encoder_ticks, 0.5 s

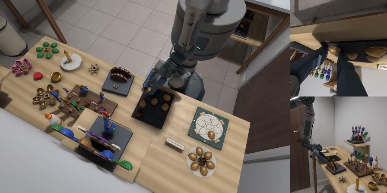R joints 0 57 135 17 -61 10, 532 -61 23, 72 -25 -65, 39 92 8, 30. Torso joints 244. Base. Camera 872 79 699, -40 -20 -89, -49 87 3
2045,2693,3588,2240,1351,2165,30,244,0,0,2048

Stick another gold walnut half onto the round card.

2044,2664,3601,2243,1366,2160,23,244,0,0,2048
